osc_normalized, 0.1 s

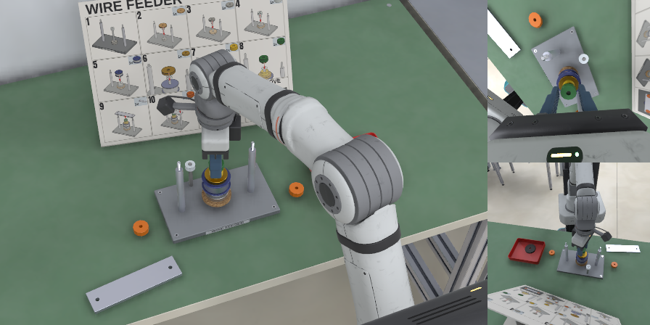R 599 -29 975, 0 0 -100, 82 -57 0, 37. Camera -191 506 2099, 52 -39 -76, -59 -81 2

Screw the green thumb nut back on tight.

[0.002, 0.001, -0.003, 0.001, 0.001, 0.348, 0.33]
